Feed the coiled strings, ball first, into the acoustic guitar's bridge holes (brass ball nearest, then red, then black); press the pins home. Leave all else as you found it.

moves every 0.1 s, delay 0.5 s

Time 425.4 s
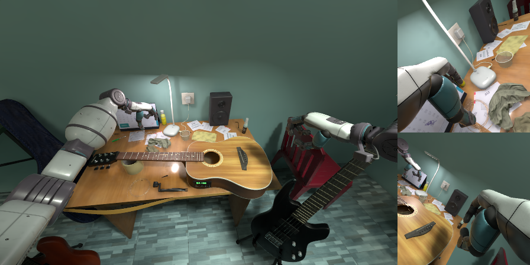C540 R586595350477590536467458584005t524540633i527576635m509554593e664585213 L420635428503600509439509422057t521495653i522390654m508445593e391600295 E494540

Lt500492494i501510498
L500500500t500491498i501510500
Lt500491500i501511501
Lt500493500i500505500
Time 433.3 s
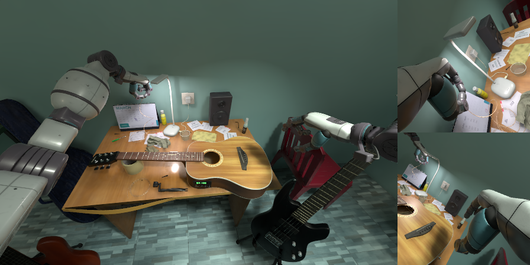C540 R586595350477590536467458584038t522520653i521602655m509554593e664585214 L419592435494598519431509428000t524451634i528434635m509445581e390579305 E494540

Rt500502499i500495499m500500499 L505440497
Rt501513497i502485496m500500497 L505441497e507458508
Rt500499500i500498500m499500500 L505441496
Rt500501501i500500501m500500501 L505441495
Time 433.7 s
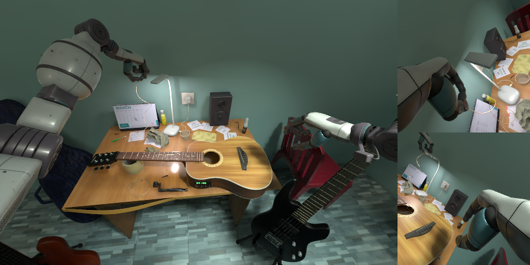C540 R586595350477590536467458584024t521528653i522591655m509554593e664585213 L420571434494598519431509428000t524451634i528434635m509445581e391566309 E494540

Rt500499501i500501501m500500501 L507447490
Rt501515496i502486496m500500497 L510454484
Rt500501500i500501500m500500501 L513465476
Rm500500501 L516474468
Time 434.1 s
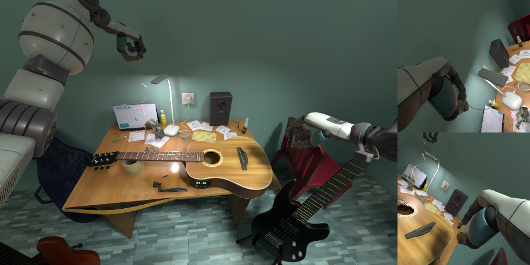C540 R586595350477590536467458584009t522537652i524578654m509555592e664585213 L422544433494598518431509428000t524451634i528434635m509445581e394551313 E494540

L520485459
L523493452
L525499448e480522490
Rt500499500 L526500446
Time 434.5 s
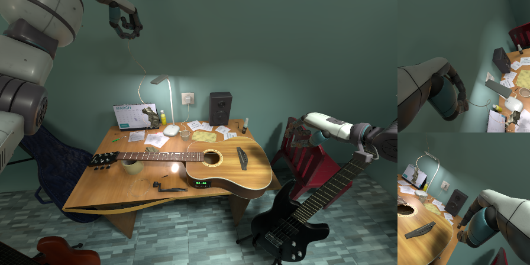C540 R586595350477590536467458584006t522539653i524575654m508554593e664585214 L424525430494598518431509428000t524451634i528434635m509445581e397538314 E494540

L526500446
L527500446
L527501446498501499500e486508491
L528501447e482500489
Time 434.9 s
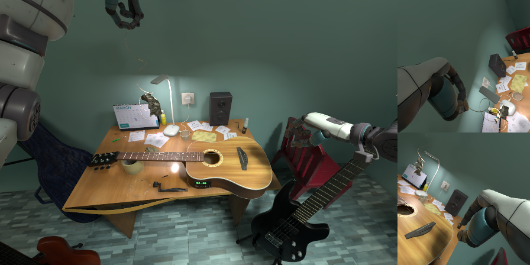C540 R586595350477590536467458584006t522540653i524577654m508554593e664585213 L433515414493598519431509428000t524451634i528434635m509445581e391542312 E494540

L528500451e480491488
L530500456498501499500e484489490
L532501464496506498500e497494498
L535501471495512496500e511501507
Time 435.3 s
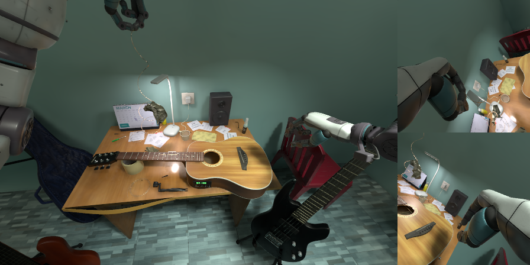C540 R586595350477590536467458584007t522539653i524577654m508554593e664585213 L443515392493598520431510428000t524451634i528434635m509445581e385550308 E494540

L538502480493517495500e520506513
L539501487492519495500
L540500491492519495500
L542500492493519494500
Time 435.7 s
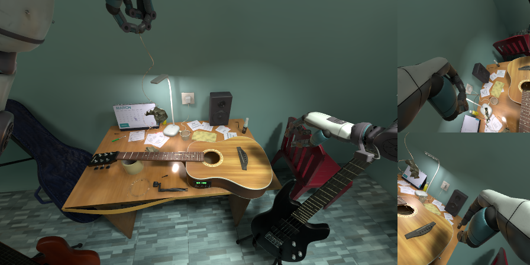C540 R586595350477590536467458584007t522539653i524577654m508554593e664585214 L454515373493598519431509428000t524451634i528434635m509445581e378548304 E494540

L542501493493519494500
L542501494493519494500
L542501494493519495500
L542501494493519495500
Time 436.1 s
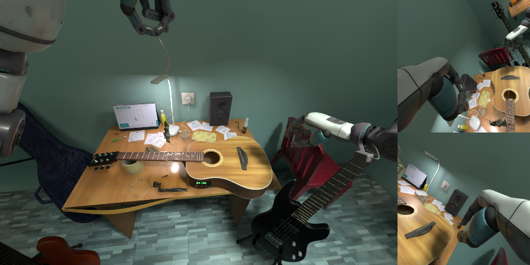C540 R586595350477590536467458584007t522539653i524577654m508554593e664585213 L469515363501599513418508443000t524451634i528434635m509445581e384548307 E494540

L542500493493518495500
L542500493493518495500e531497510
L542500493493518495500e522488507
L540501494494519495500e519483506
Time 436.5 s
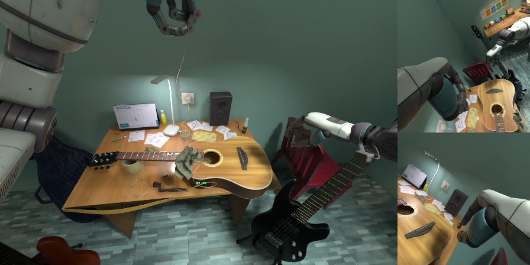C540 R586595350477590536467458584007t522539653i524577654m508554593e664585214 L486515360510599502407510465000t524451634i528434635m509445581e397551314 E494540

L538505494494519494500e517485505
L535511495493518494500e515488504
L530519497494515495500e511492503
L525526498495512496500e505497501
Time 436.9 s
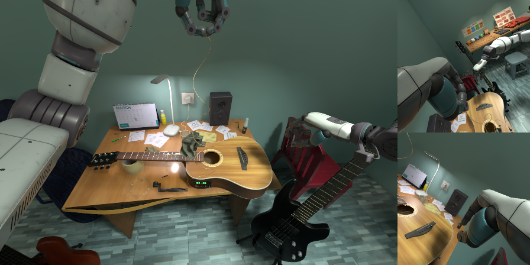C540 R586595350477590536467458584007t522539653i524577654m508554593e664585213 L504515356516598488402515489000t524451634i528434635m509445581e412551320 E494540

L518534498e500510500
R498501500500499500500 L512540498499502499500e496522498
R491510503499493498500 L506549499e494533497
R482519506498487496500 L503555500e491536495
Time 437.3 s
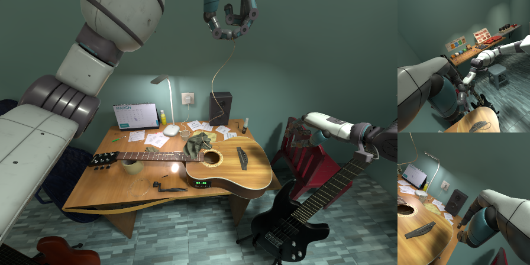C540 R586595350477590536467458584007t522539653i524577654m508554593e664585214 L519517353518595475403522514000t524451634i528434635m509445581e419545322 E494540

R477525509497483495500 L501560501e490539493
R476525509497483495500 L500558501e490537492
R481521507498485496500 L500550500e492531492
R484517505499488497500e505459528 L500541500e493524493
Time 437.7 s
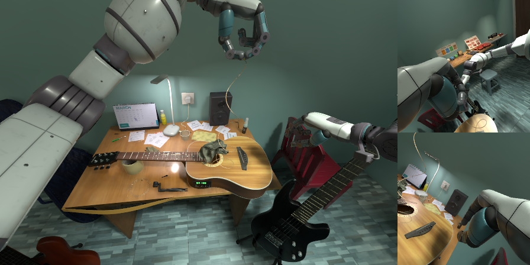C540 R586595350477590536466458584007t522539653i524577654m508554593e664585214 L527530352518593469406525524000t524451634i528434635m509445581e420547322 E494540

R486514503499489498500 L500533499
R488513502498490498500 L500531500
R490511503498492498500e496416538 L500528501e502523494
R492510505499494498500e491433536 L499524501
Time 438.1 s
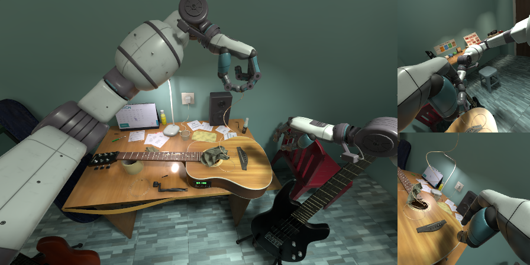C540 R578604352476593528447463577007t522539653i524577654m508554593e668570224 L528552352518593469406526524000t524451634i528434635m509445581e417562320 E494540

R489512503499494498500 L500523500
R491510503499493498500 L500522500
R490510503499492498500 L501524500
R487514504498490498500e490492529 L500533500
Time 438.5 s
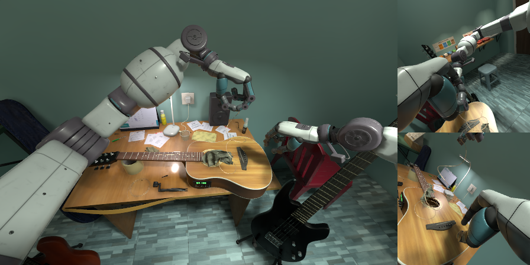C540 R572610354476594523435466569007t522539653i524577654m508554593e670548236 L528566352518593469406526524000t524451634i528434635m509445581e415571318 E494540

R483517506498488497500e487489535 L500541500
R480520507498487496500e485492538 L499547501
R479522506498486496500e485500537 L499550501
R481519505498486496500 L500544500
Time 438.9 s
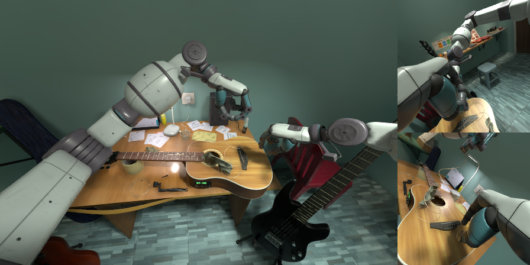C540 R569614355477595519428470563007t522539653i524577654m508554593e667528248 L528576352518593469406526523000t524451634i528434635m509445581e416578315 E494540

R489512503 L500527500
L500509500
hold
hold
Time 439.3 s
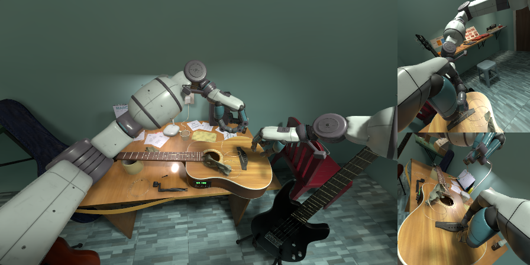C540 R563621357479597513417475551007t522539653i524577654m508554593e662525262 L528592352518593469406526524000t524451634i528434635m509445581e415586312 E494540

hold
L500501501
hold
hold
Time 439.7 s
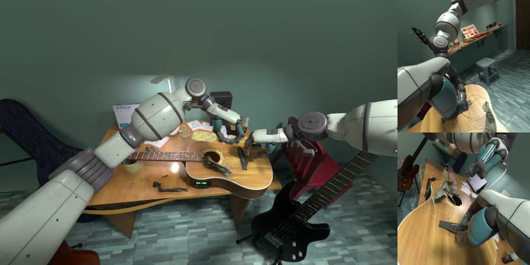C540 R558626358481598509411479540007t522539653i524577654m508554593e658526271 L528604352518593468406526524000t524451634i528434635m509445581e415592309 E494540

hold
hold
hold
hold
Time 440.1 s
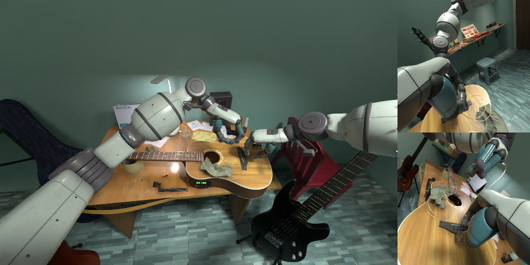C540 R558626358481598509411479541007t522539653i524577654m508554593e658526271 L528604352518593469406526524000t524451634i528434635m509445581e414592309 E494540

hold
hold
hold
hold
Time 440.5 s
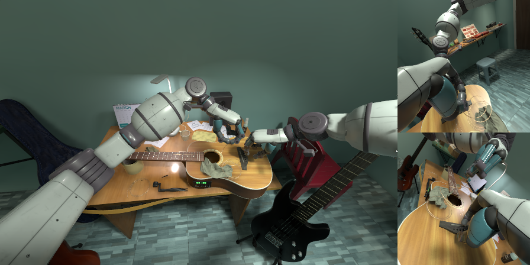C540 R558626358481598509411479541007t522539653i524577654m508554593e658526271 L528604352518593469406526524000t524451634i528434635m509445581e414592309 E494540

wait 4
L500499499507502498500
L500499498515503496500e488500496
L499498497519504495500
L499498497519504495500
L499499498518505494500
L500500498518505494500
L499500498518504495500
L499499498518504495500
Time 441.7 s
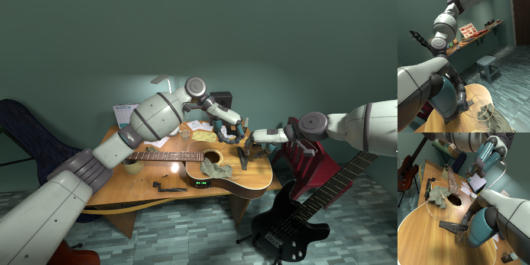C540 R558626358481598509411479541007t522539653i524577654m508554593e657526270 L528604352520595477408526528000t524451634i528434635m509445581e412592309 E494540

L499500497518504494500
L499500497517504495500e486506490
L499500499512503497500
hold
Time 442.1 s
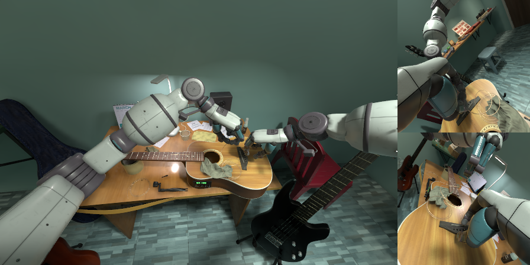C540 R558626358481598509411479541007t522539653i524577654m508554593e658526271 L528604352526596500412524540000t524451634i528434635m509445581e407594306 E494540

hold
hold
hold
L503485499495494500500
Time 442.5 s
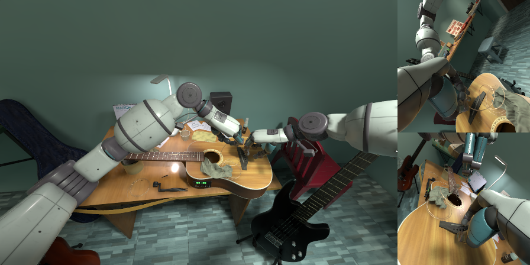C540 R558626358481598509411479541007t522539653i524577654m508554593e658526271 L528604352534591522416519551000t524451634i528434635m509445581e402598302 E494540

L506470499490487500500
L509460499488484500500
L510461499488484500500
L509462499488485500500
